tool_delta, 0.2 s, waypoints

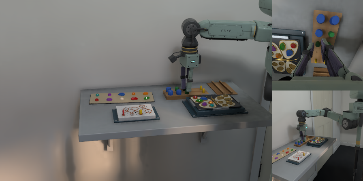R 211 487 1251, 0 100 0, -22 0 98, 21. Camera 537, 0 37 93, 100 1 0

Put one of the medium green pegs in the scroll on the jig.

R500500509500500500500
